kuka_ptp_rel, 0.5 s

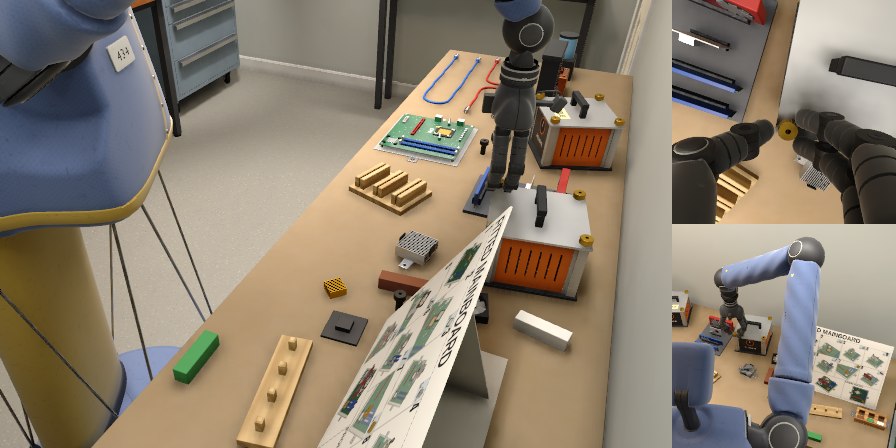R joints 125 15 -138 100 -48 27 -90, 799 -82 136, 0 0 -100, -17 -98 0, 19, tips 0 -22 176, 15 20 178, -15 20 178. Torso joints 648. Base. Camera 463 -979 662, 4 82 -57, 100 -4 1

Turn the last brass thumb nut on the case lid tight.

PTP_REL {A1 3.82, A2 -4.21, A3 -7.65, A4 0.92, A5 9.63, A6 2.65, A7 -50.68}
GRIP(19.2)
